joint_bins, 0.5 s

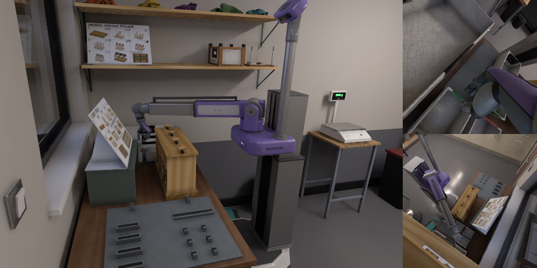R joints 31 85 290 -7 -95 145, 690 -413 115, 42 3 -91, -91 -5 -42, 18, tips 15 31 122, 23 64 123, 7 64 123, -9 31 79, -18 32 70. Torso joints 710. Base. Camera 777 1434 757, -26 -91 -31, -96 27 3

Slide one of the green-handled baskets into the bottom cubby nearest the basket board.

126 127 135 126 125 131 49 128 128 128 128 128 128 128 128 128 128 128 128 128 128 128 128 128 128 128
